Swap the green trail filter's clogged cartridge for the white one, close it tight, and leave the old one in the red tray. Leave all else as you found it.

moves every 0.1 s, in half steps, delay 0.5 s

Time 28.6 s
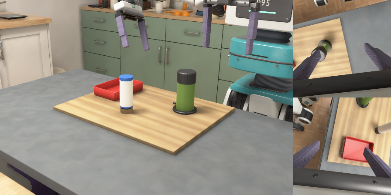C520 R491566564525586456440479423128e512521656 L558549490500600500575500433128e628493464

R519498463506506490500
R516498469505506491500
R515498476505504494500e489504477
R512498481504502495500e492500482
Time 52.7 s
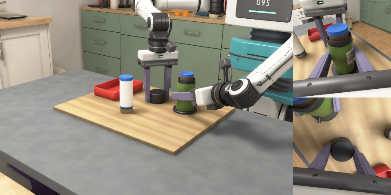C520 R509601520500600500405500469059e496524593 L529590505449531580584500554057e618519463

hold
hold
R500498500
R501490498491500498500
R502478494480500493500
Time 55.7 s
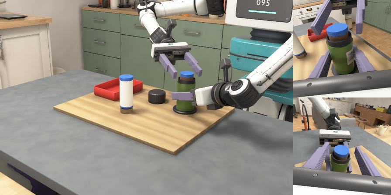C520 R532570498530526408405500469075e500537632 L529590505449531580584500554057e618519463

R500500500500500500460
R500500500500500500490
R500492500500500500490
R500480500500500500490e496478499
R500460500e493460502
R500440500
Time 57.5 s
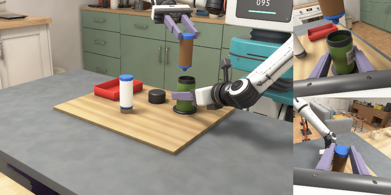C520 R529540499524537410403500475042e500511634 L529590505449531580584500554057e618519463

R423554536547528498500
R430558534548530497500e496464441
R436562534549532493500e498464429
R439566537550532488500
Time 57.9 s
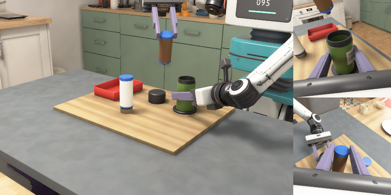C520 R510544506503565424400500497042e501505631 L529590505449531580584500554057e618519463

R440572538550530485500
R441574536547530483500
R441576536546532481500
R447568533543530482500
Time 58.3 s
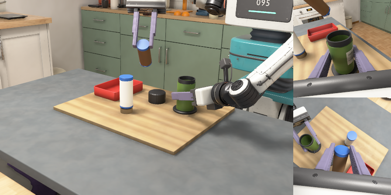C520 R493556515491588453402500519042e500498619 L529590505449531580584500554057e618519463

R452560527537526482500
R459550522530522484500
R467538519522516487500
R478524513514510493500
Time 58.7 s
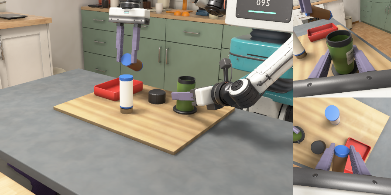C520 R479572523497600491409501542042e499499599 L529590505449531580584500554057e618519463

R490510505505506497500
hold
R499498502
hold
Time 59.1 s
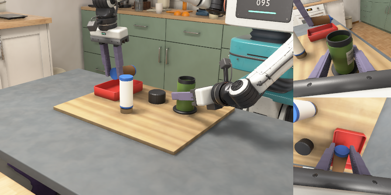C520 R470585529513598517419501559042e501510580 L529590505449531580584500554057e618519463

hold
R498504499503500500500
R497512500
R497524500
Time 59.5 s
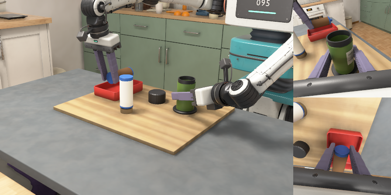C520 R468587530516597520421500562042e502512577 L529590505449531580584500554057e618519463

R496532502500498500500
R497536500
R497532500
R497524500500498500500
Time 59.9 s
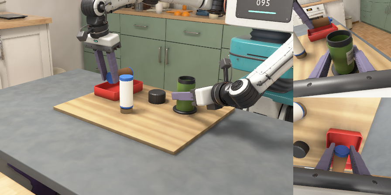C520 R468588530516597521421500562042e502513575 L529590505449531580584500554057e618519463

R497516500
R500508500
hold
hold
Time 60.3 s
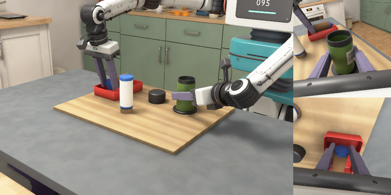C520 R467595530516596521421500561042e503518574 L529590505449531580584500554057e618519463

R500500500500500500524
hold
hold
hold
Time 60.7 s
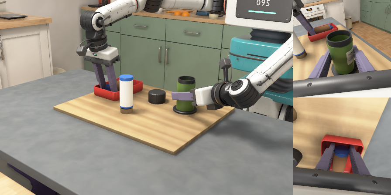C520 R467598530516596521420500560042e503519574 L529590505449531580584500554057e618519463

R500498500
R500488500
R500472500
R500454500
R503436497
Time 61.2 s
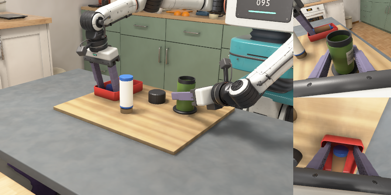C520 R467598530516597521420500560066e503519574 L529590505449531580584500554057e618519463

R510422482495502503500
R518418465491502508500
R526422449489500509500e513444501
R533428436488500508500
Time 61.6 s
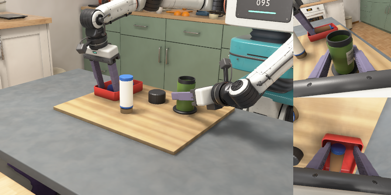C520 R467594530516596521420500560066e503516574 L529590505449531580584500554057e618519463

R538438427486502509500
R542450422486502509500
R543468418488500508500
R543486418489500509500
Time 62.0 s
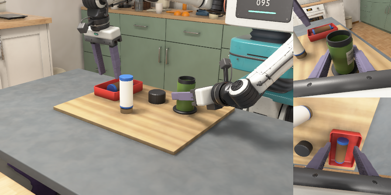C520 R469577525512598516421499561066e504505576 L529590505449531580584500554057e618519463

R534498437491500508500
R523500459493500505500
R510502480
hold
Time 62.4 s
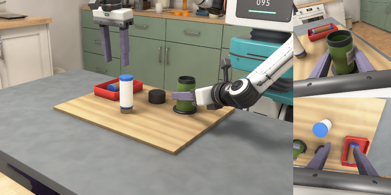C520 R478564508505600506421500561066e509499570 L529590505449531580584500554057e618519463

hold
hold
hold
R498510499500500500496
